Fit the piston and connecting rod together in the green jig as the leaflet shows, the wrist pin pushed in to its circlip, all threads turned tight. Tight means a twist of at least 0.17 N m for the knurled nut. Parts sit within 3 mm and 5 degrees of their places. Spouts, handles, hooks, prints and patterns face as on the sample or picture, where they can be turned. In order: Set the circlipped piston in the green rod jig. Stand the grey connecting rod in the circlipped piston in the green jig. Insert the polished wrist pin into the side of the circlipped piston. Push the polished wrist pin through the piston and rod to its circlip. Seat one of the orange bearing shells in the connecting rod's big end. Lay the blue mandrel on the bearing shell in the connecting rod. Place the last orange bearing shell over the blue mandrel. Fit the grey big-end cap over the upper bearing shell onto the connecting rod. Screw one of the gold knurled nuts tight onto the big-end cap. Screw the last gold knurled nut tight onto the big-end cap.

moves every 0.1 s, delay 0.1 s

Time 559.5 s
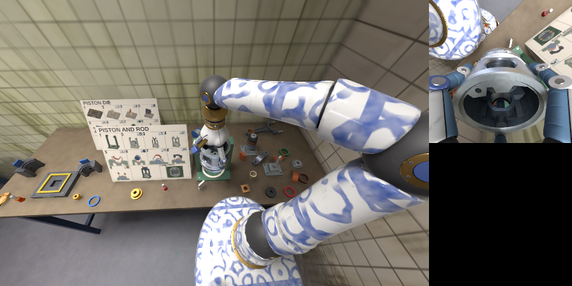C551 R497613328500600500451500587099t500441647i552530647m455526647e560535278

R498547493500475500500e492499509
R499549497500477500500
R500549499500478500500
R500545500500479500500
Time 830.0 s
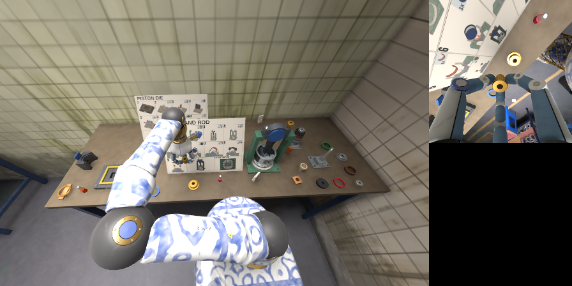C551 R467639344498600500508501400022t500480645i516509645m484509646e461571265

R548477513500513499500
R547477512500513499500
R547478512500513499500
R546478513500513499500
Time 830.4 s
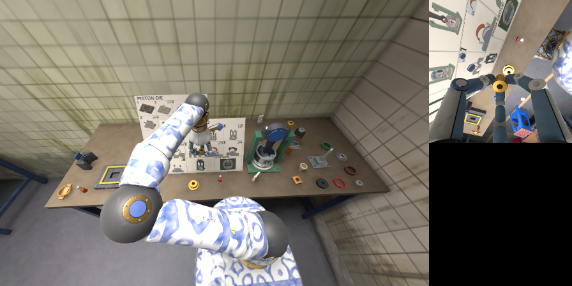C551 R487629350498600500489500401022t500480645i516509645m484509646e464566274

R546478513500514499500e510492528
R546477512499514499500
R547477512500513499500
R547478512500513499500
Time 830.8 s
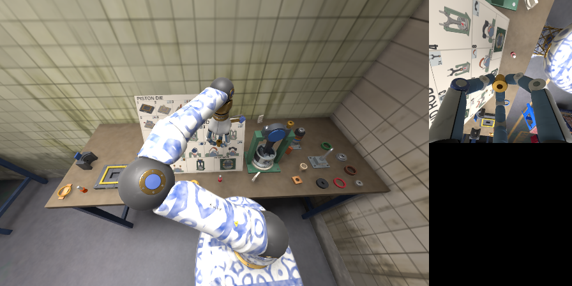C551 R507620355499600500470499405022t500480645i516509645m484509646e470562286

R546478512500513499500
R546478513500513499500i488492494m513491493
R546478512500513499500e523493531
R546478512500513500500e525495531
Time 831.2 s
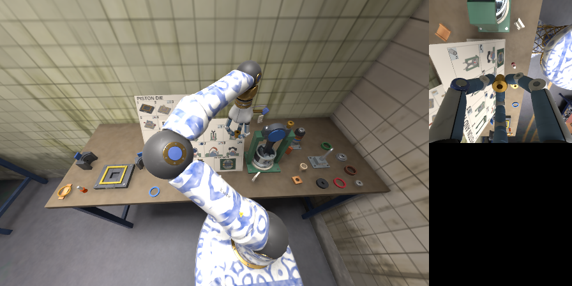C551 R527610361499600500452500412022t500480645i516509645m484509646e479557299

R546478512500513500500
R545478512500513499500
R543481511500512499500
R535489510501511499500
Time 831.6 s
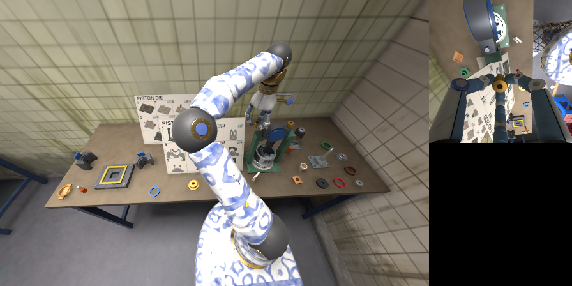C551 R546601366500600500436499423022t500480645i516508645m484509646e492555311

R527499507501510500500
R515507504500506500500
R506510502
R501507500
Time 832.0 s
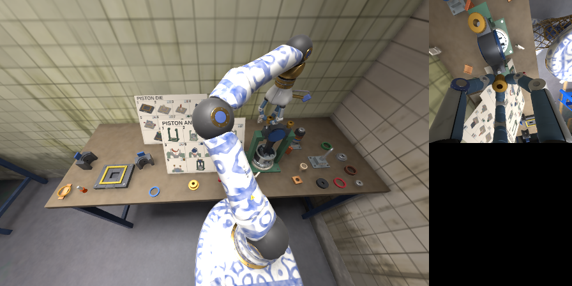C551 R556601369499600500428499431022t500480645i516508645m484509646e497556316

hold
R500500500501500499500
hold
hold
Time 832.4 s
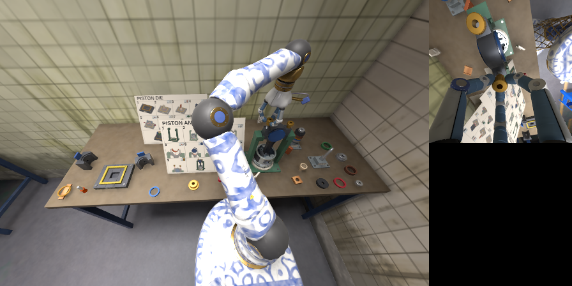C551 R556602369500600500428500431022t500480645i516508645m484509646e496556316

hold
hold
R500502499
R500504499
R499505500501500499500
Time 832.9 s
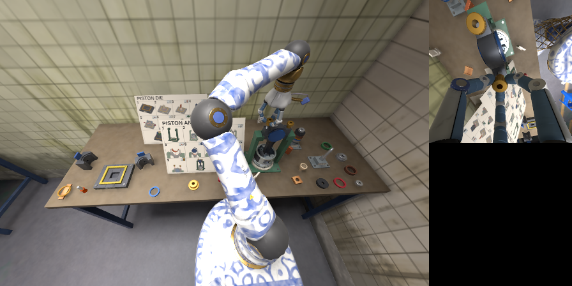C551 R556603369500600500428501431022t500480645i516508645m484509646e496556316

R499505500
R500505500
R500505500
R500505500
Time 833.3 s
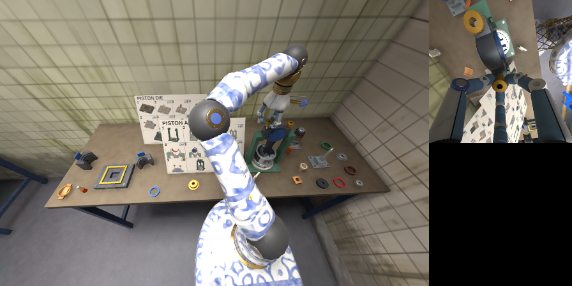C551 R556606369501600501428502431022t500480645i516508645m484509646e495557315

R500505500
R500505500
R500504500
R500499500
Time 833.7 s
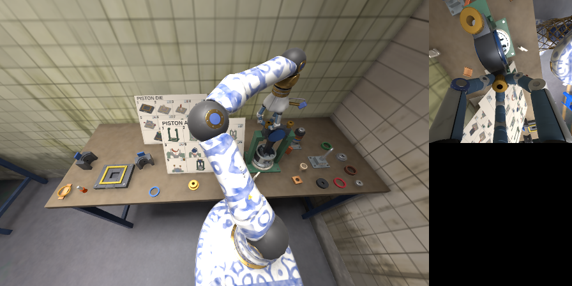C551 R556607369501600501428502431022t500480645i516508645m484509646e494557316

hold
hold
hold
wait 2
R500500500501521500500
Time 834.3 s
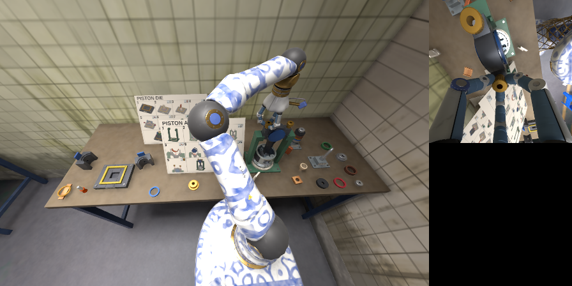C551 R556607369501600501428502431022t500480645i516508646m484509646e494557316

R500500500501542500500t500514493i485491491m515489491
R500500500501551500500i484491491
R501500500501551501500m516489491
R501500500501551501500t500514493e498511509
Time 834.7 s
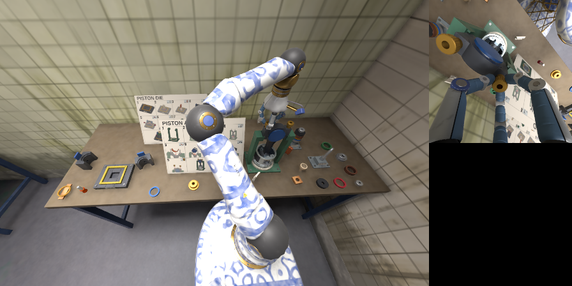C551 R556607369502600502400502491021t500481645i516509645m484509646e491564321

R501500500500551501500e500503503
R500500500500551501500m516488490e500502502
R500500500501551500500e500500500
R500500500501552500500e500501501
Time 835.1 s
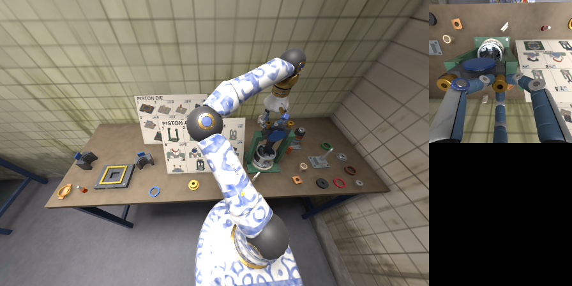C551 R556608369502600501421501561021t500481645i516509645m484509646e491565322

R500500499501552501500e501501501
R501500500500551501500e502497499
R501499500500551501500e501499500
R501499500501551500500e500501501
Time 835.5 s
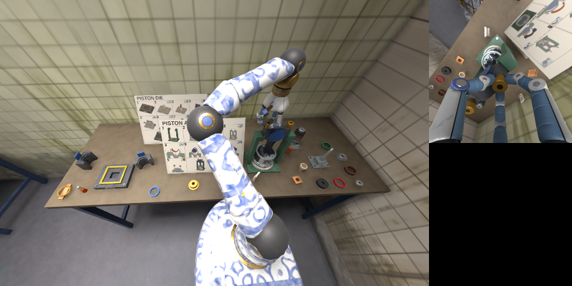C551 R556608369501600501484500599021t500481645i516509645m484509646e492565322

R500500500501551500500
R500500499501551500500
R500500500501548501500
R500500500501531501500
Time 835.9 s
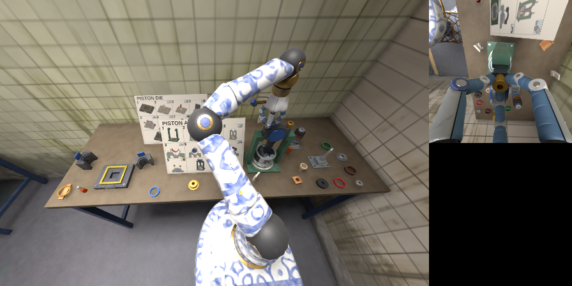C551 R556608369501600501555499584021t500481645i516509645m484509646e491571326

hold
R500499499
hold
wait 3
R500499499
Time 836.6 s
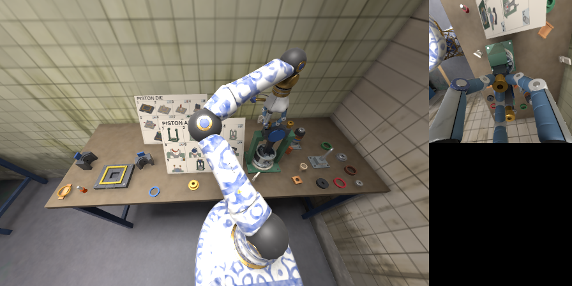C551 R556607369501600501563499578023t500480645i517510646m483509646e491571326

hold
Ri485489491m517489490
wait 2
Rt500507497i492495496m509494496
Rt500501500i499500500m500499500
Rt500499500i501501500m499500500
R500500499t500498500m499500500
Rt500498499i501500499m499500499
hold
Rm499500500
Rt500501500m499500500
R500500500499488500500t500496501i505503500m494503500
R500500500499466499500t500495502i507504501m494504501
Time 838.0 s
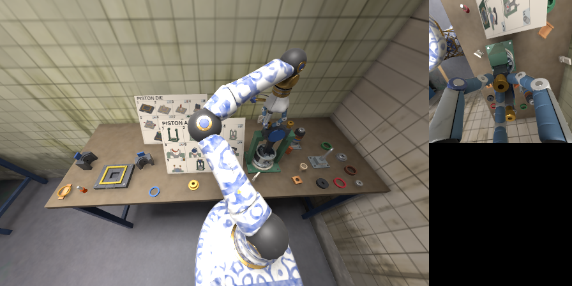C551 R556608369501600501561499579027t500478645i519511645m481510646e491571326

R500499500500450499500t500494502
R500499499499445500500i503502501
R500500499499445500500
R500500500499444499500t500499500
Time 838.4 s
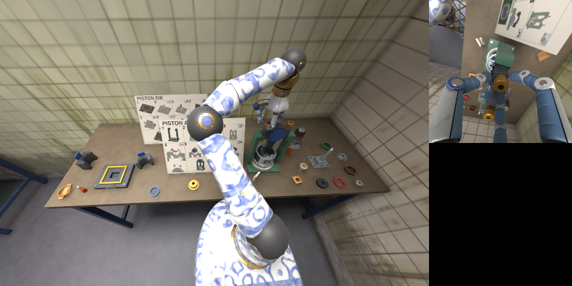C551 R556608369501600501495500600040t500472647i525514646m476514647e493562320

R500499500500444499500t500499500
R500499500499444499500
R501500500499444499500
R501500500499444499500
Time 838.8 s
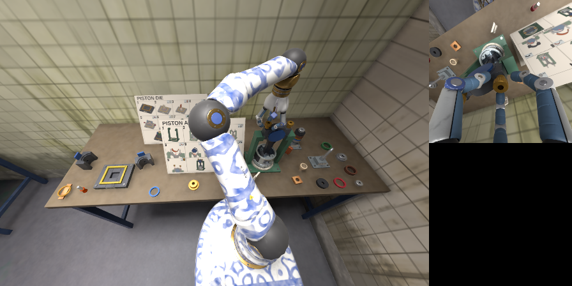C551 R556608369502600501423501564041t500472647i525515647m476514647e497553312

R500500500499444500500
R500500499499445500500
R500500500500445500500
R500500500500444500500e513487487
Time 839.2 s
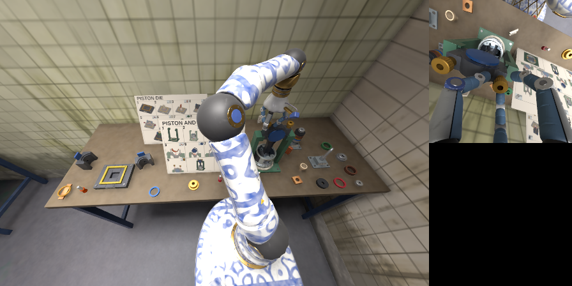C551 R556608369501600501401501488041t500471647i525515647m476514647e504545305

R500499500500444499500e508493493
R500499500499444499500e502498497
R500500499499444499500e502499499
R500500500499444500500e501500500
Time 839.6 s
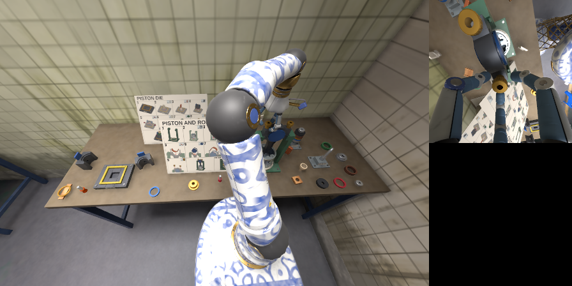C551 R556607369502600502442502419041t500471647i525515647m476514647e506543303

R500500500499444500500e501500500
R500500500499445500500e501500500
R500500500500444500500e499500501
R500499500500444500500e501499500
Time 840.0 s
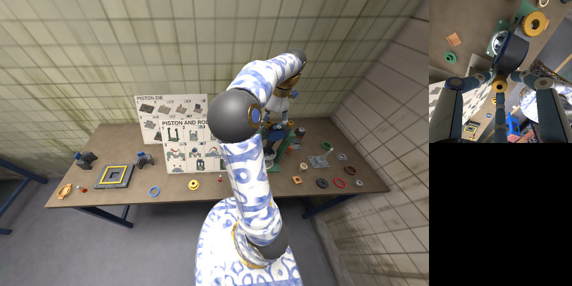C551 R556607369501600501519501402041t500471647i525515647m476514647e506543303

R500500500499444500500e501500500
R501500500499444500500e502499500
R500500500499444500500e501499500
R500499500499444500500e500500500
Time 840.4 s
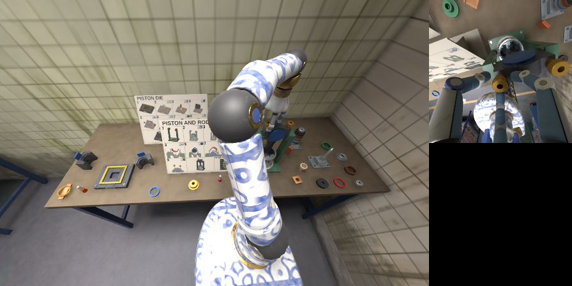C551 R556608369501600501585500448041t500471647i525515647m476514647e507543303

R500500500499444500500t500501500i499499500m501500500e500501500
R500500500500444500500t500505499i494497498m507497498e506496496
R500500500500457500500t500502500i498499500m503499500
R501500499500478500500t500503499i496498499m505497498
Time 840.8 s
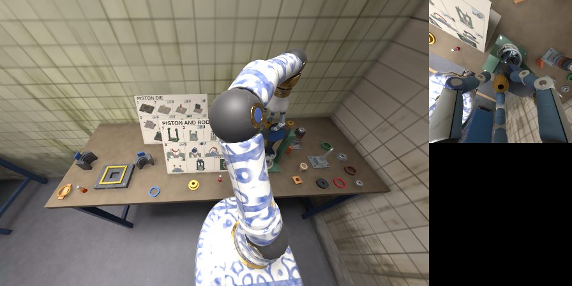C551 R556608369500600501597499525035t500474646i522513646m479513646e509541301

Rt500509497i490494496m511494495
Rt500502500i499499500m502499500
R500499500t500504499i495497499m505497499
Rt500507498i490494496m509494496
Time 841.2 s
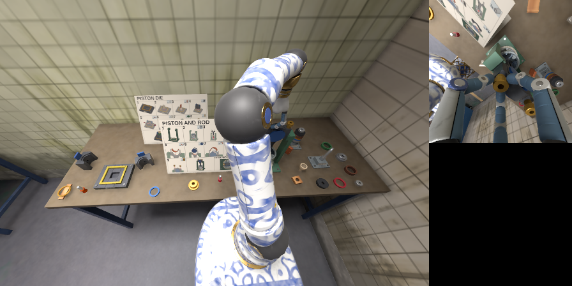C551 R556608369500600501593499536025t500479645i519511645m484510645e510541301

Rt500505498i492495497m507496497
Ri495497497m505497497
Rt500504498i493496497m507496497
Rt500506497i491495495m509495495
Ri490494495
Rt500507497
Ri490494495m509495495
R500500500500512500500i489494495m510494495
R500500500500533500500t500507497i488494494
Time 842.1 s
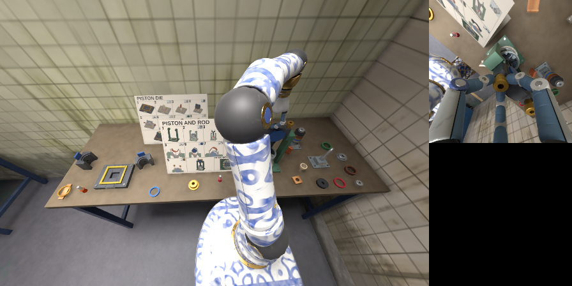C551 R556608369500600501594499534022t500480645i517510645m485509644e509541302

R499499500500548500500t500508497e481514513
R499499500501553500500t500509496i487493493m511493494
R500499500501554500500t500510495i485492492m514492492
R500499500501554500500t500510495e482519517
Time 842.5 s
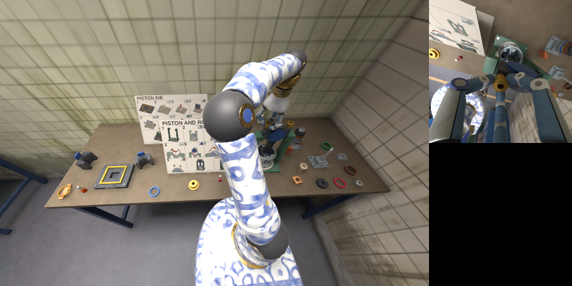C551 R556608369501600501594500466022t500480645i517510645m485508644e502547307

R500499500501554500500
R500499500501554500500
R500499500501554501500e487521518
R500499500501554501500
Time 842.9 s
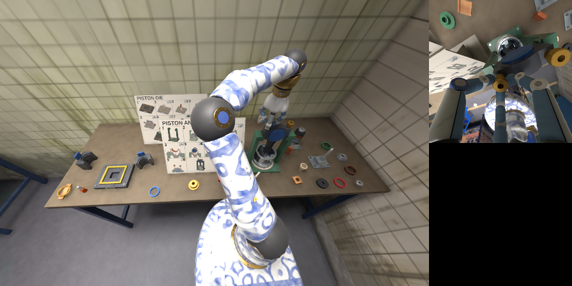C551 R556608369501600502542501409021t500480645i517510645m486508644e495556314

R500499500500553500500
R500499500500553500500
R500499500501554500500
R501499499501554501500e497512509
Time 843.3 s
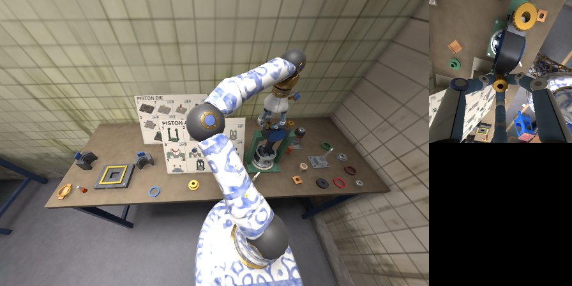C551 R556608369501600502466502406021t500480645i517510645m486508644e491564321

R501499499501554501500e500502502
R501499499501554501500e500502501
R500499499500554500500e500501501
R500499499500554500500e501498499
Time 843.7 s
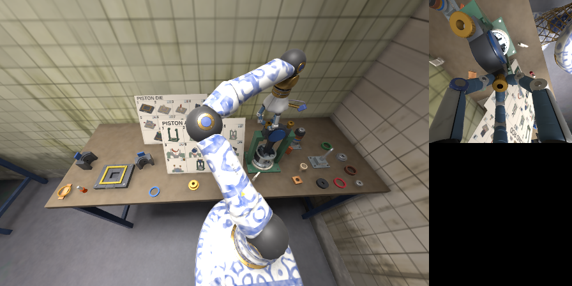C551 R556608369501600502409502459021t500480645i516510644m485508644e491566322

R500499498501554501500t500511495i487492493m515494492e500500500
R500499498501554501500e500501501
R500499498500554501500e501498499
R500499498500554500500e501496498
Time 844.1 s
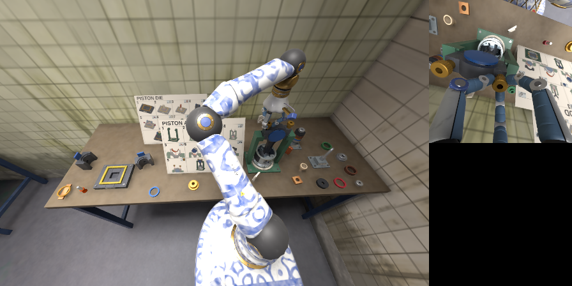C551 R556608369501600502407501536021t500480645i516510644m485508644e491566322

R499499498500554500500e500499499
R499499498501554501500e500500499
R499498498501554501500e501499499
R499498498501554501500e500500500
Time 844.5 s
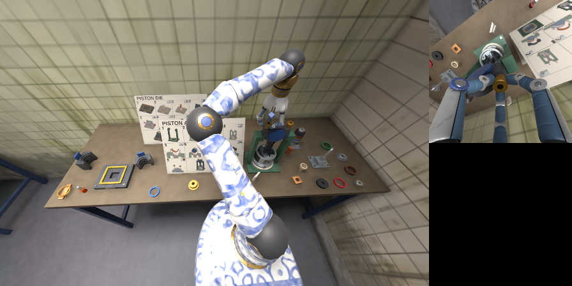C551 R556608369501600501460499592021t500481644i516510645m485509644e491566322

R499499498501553501500i488490492e500499500
R499499498501553501500e499503503
R498499499500542500500
R498499499500521500500
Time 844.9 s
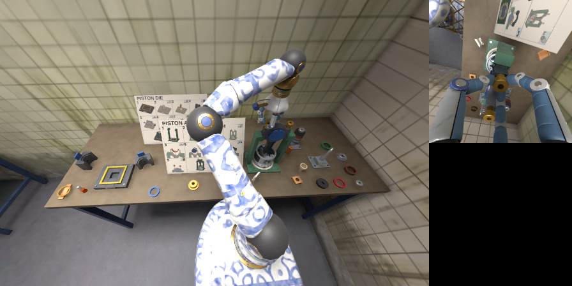C551 R556608369501600501535498594021t500481644i517510645m486509644e491568324

hold
R498498499500500501500
hold
hold
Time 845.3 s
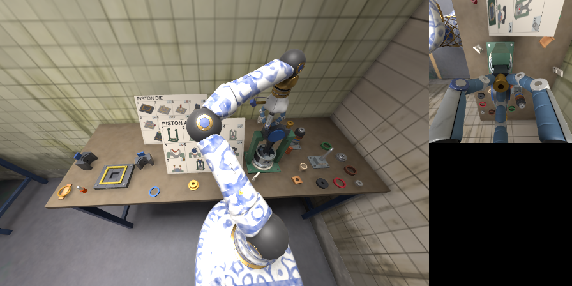C551 R556608369501600501546499589021t500481644i517510645m485509644e491568324

R499499499500500500500
hold
R499499500i486491492m514491491
hold
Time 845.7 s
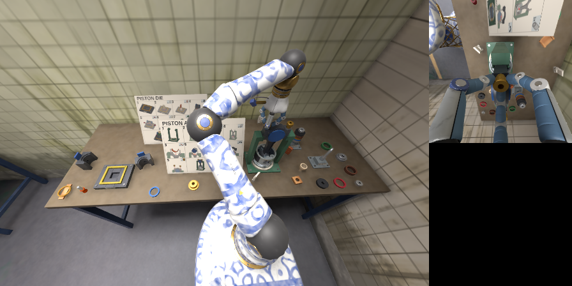C551 R556608369501600501546498589021t500481644i517510645m486509644e491568324

R500500499500500500500
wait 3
R500500500500500500500
hold
hold
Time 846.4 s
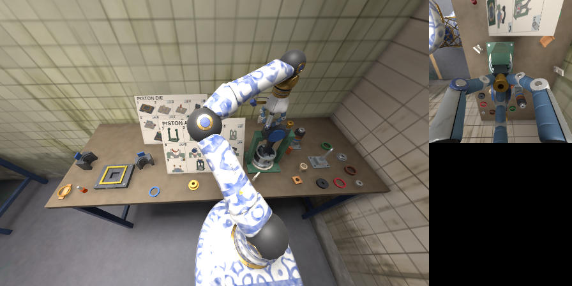C551 R556608369501600501547498588021t500481644i517510645m486509644e491569324

hold
Rt500508497i488493494m511494494
Rt500503499i495497498m504498498
R500499499500497500500t500499500i501500500m499500500
R499499499499478500500t500499500i501501500m499501500
R498499500499458500500t500498500i501500500m499501500
R499498499499448499500t500498500i502500500m499501500
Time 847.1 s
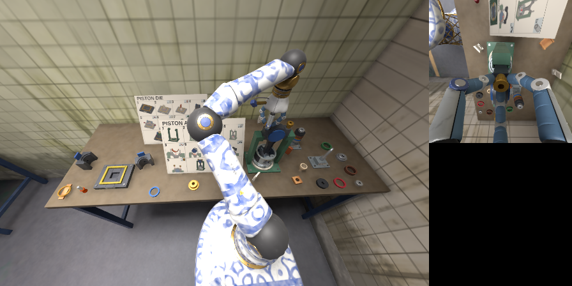C551 R556608369501600501527499596025t500479645i518512645m483510645e492565322

R499499499500446499500t500497500i503501500m498502500
R499500500499446500500
R500500500499446500500m500501499
R501499500499446499500m501501499
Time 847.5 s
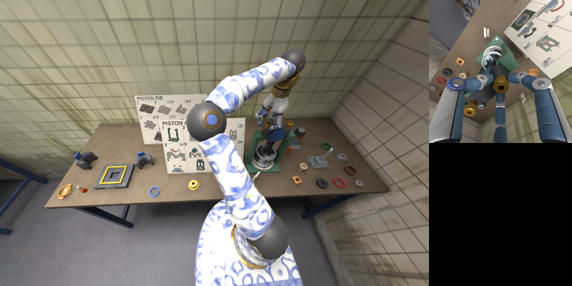C551 R556608369501600501451500587031t500476645i521512645m481511645e495556315

R500499500500446499500
R500500500499445499500m501500500
R500500500499445499500
R500500500499446500500i500499500
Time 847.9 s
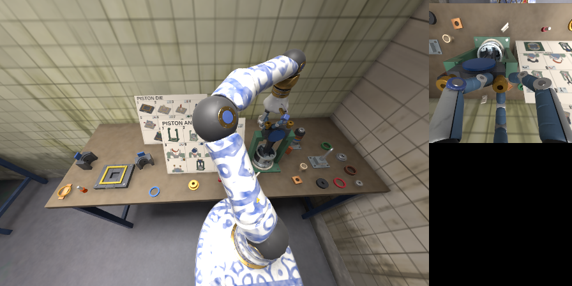C551 R556608369502600501403501525031t500476645i521513645m481512644e501548307

R500500499499447500500
R501499500500446500500t500499500i501500500m498501500e511490490
R500499500500446500500i500501500e503497496
R500500500499446499500t500498501i501501501m497501501e499501500
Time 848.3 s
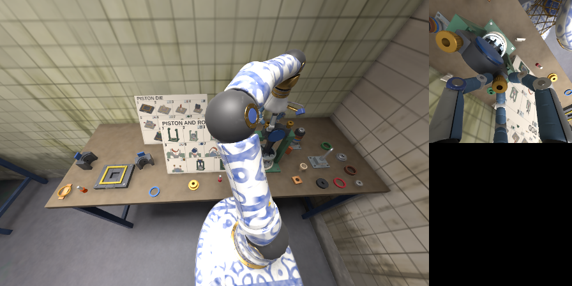C551 R556608369501600502414502448032t500476645i522512645m481512644e506543303

R500500500499446499500t500498501i501501501m497501501e500500500
R500500500499446500500t500497501i502501501m496502502e502498498
R500500500500446500500i502501501e502498499
R500500500500446500500t500498501e500500499
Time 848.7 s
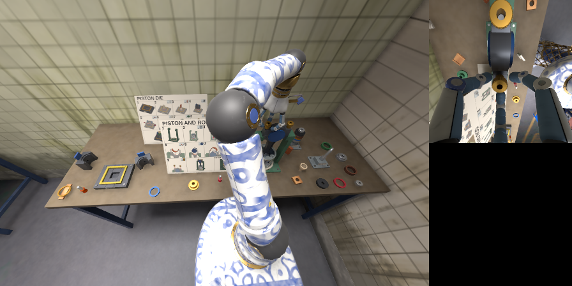C551 R556608369501600501477502403037t500473646i523513646m477513646e506543303

R500500500499446500500e500500500
R500500500499445500500m499500500e502499500
R500499500499446500500e500500500
R500499500500446500500e501499499
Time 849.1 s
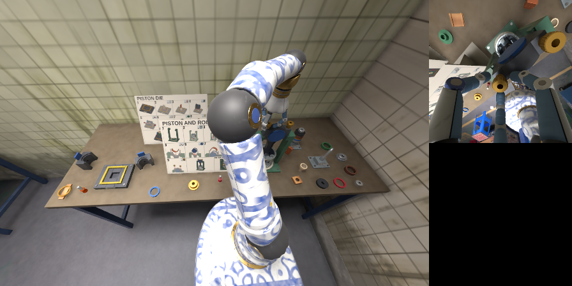C551 R556608369501600501554501416040t500472647i524514647m476514646e507543303

R500500500500446500500e500500500
R501500500499446500500e500500500
R500500500499446499500t500502500i498499500m502499500e500501500
R500500500499446500500t500502499i497498499m503499499e506496496
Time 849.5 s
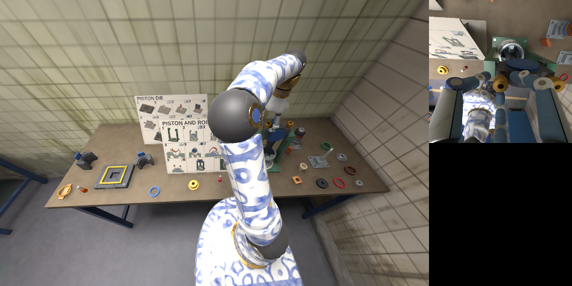C551 R556608369501600501598500479040t500472647i524514647m475514646e507543303

R500500499499448500500t500507498i491495497m509495497
R501500500500465500500t500501500i499500500m501500500
R501500500500486500500t500505499i493496498m506496498
Rt500510496i488493494m511493495
